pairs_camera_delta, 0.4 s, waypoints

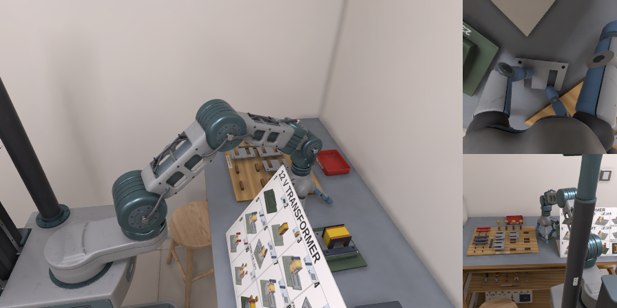R 207 178 1013, -2 80 60, -12 -59 80, 39, tips 0 -29 158, 124 0 139, 0 29 158, -124 0 138. Base. Camera 764, 2 -80 -60

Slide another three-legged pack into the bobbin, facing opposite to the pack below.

position x=-26 y=+3 z=-3 rotation rx=+0.0 ry=+19.5 rz=+14.6 grip=+1 thumb thumb_x=+0 thumb_y=+0 thumb_z=-1 index index_x=+1 index_y=+0 index_z=+0 middle middle_x=+0 middle_y=+0 middle_z=+0 ring ring_x=+1 ring_y=+0 ring_z=+0 | base forward=+0 left=+0 turn_left=+0.0
